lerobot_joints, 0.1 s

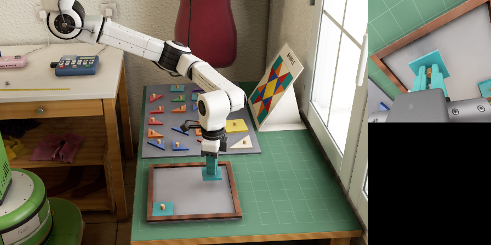R joints -4 66 84 73 -66 -89 -50, 771 -325 809, 0 1 -100, -30 -96 0, 10. Torso joints 401. Base. Camera 653 -1467 1652, 3 86 -51, 100 -5 -3
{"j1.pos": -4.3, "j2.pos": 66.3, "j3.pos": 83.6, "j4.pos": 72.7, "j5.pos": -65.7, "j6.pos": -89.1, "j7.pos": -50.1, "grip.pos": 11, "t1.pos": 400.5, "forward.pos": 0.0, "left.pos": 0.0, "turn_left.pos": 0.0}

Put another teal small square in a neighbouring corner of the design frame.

{"j1.pos": 5.0, "j2.pos": 67.6, "j3.pos": 80.8, "j4.pos": 61.0, "j5.pos": -66.1, "j6.pos": -86.7, "j7.pos": -48.1, "grip.pos": 0, "t1.pos": 400.2, "forward.pos": 0.0, "left.pos": 0.0, "turn_left.pos": 0.0}
